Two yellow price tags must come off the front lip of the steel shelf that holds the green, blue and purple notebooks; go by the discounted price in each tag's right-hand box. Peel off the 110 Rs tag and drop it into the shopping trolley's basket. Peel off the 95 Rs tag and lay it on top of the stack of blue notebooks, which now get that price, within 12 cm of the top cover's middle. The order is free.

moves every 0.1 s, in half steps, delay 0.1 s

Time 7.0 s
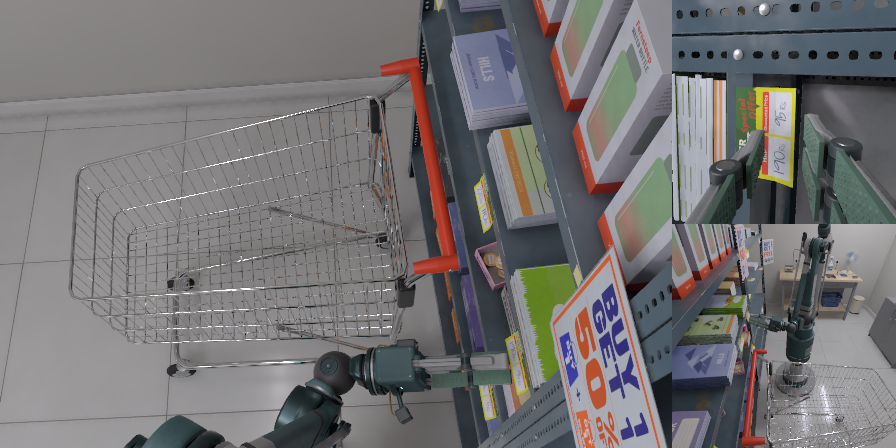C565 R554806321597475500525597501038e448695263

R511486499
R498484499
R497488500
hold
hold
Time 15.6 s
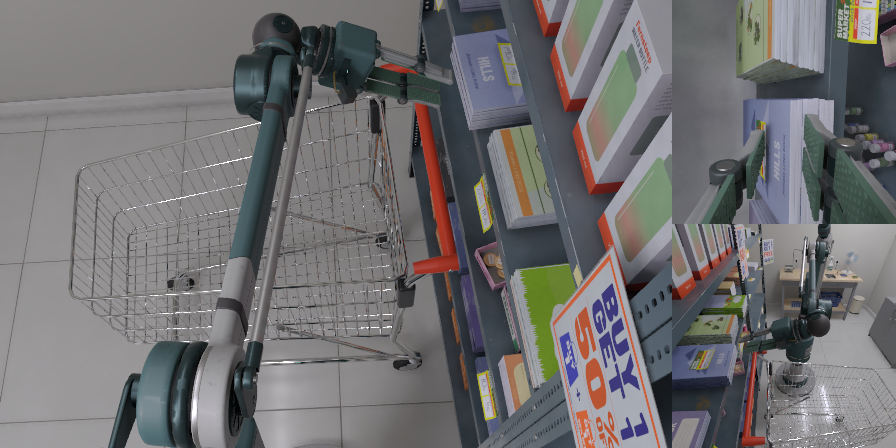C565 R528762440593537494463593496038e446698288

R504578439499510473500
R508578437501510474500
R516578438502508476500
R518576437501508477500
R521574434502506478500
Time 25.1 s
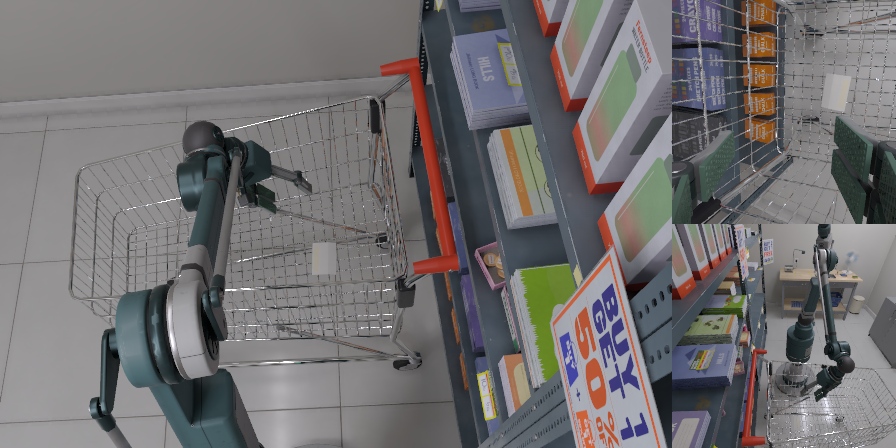C565 R448859438546589504412546491100e435704307

R501410496
R501418496
R501436496
R501456496
R501478498
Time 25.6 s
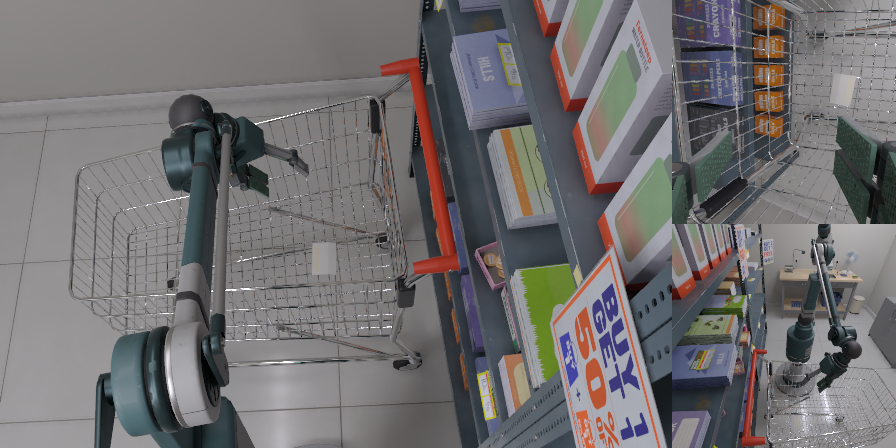C565 R448836437546589505412546491100e438700293

hold
hold
hold
hold
hold
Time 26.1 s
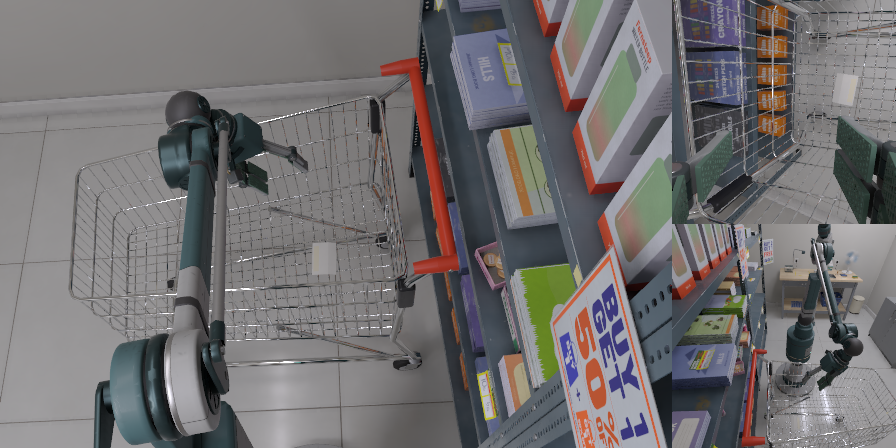C565 R448833437547588505412547491100e438699291

hold
hold
hold
hold
hold
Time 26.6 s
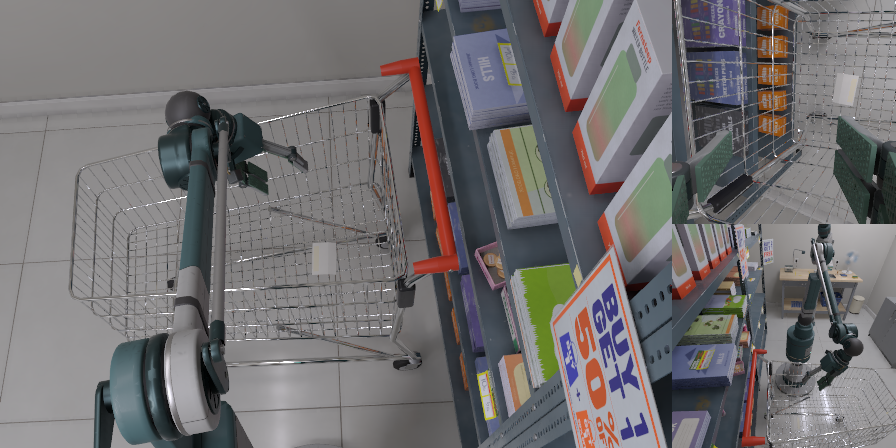C565 R448833437547588505412547491100e438699291

hold
hold
hold
hold
hold
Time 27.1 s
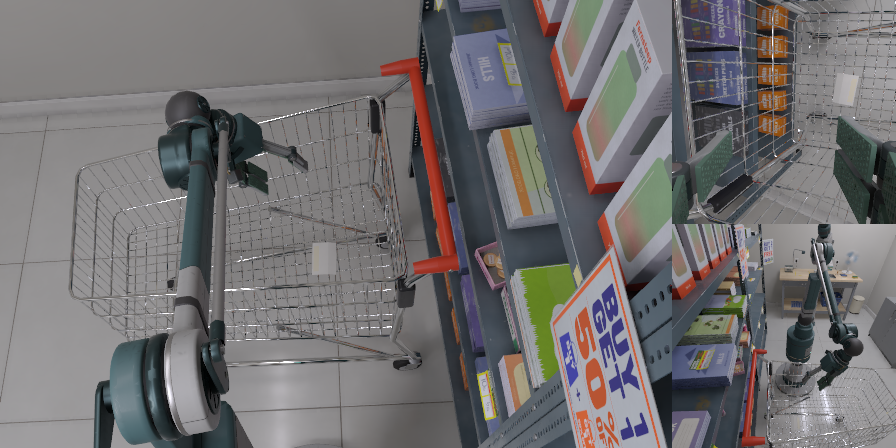C565 R448833437547588505412547491100e438699291

done
